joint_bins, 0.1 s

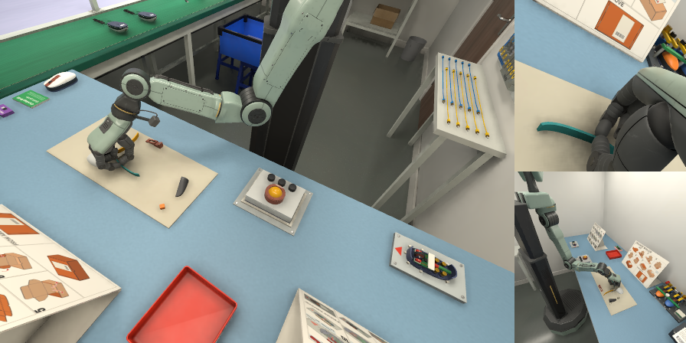R joints 77 14 96 19 -78 -30, 286 -533 13, 0 0 -100, 70 -71 0, 0, tips 22 47 129, 25 64 132, 8 52 90, -13 48 80. Torso joints 631. Base. Camera 766 -152 621, -64 6 -76, -4 99 11

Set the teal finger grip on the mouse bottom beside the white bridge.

128 128 129 128 127 128 0 128 128 128 128 126 127 128 128 127 128 128 127 128 128 128 128
